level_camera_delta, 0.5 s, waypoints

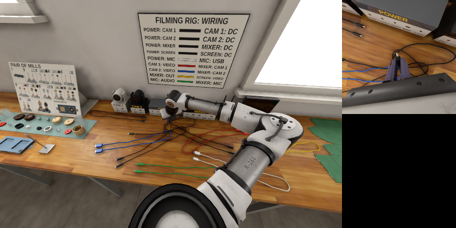R -14 524 488, -13 94 31, 91 -1 41, 11. Base. Camera 1460, 0 70 72, 100 0 0

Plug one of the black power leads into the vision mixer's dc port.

R597505508501555500490 B500500500
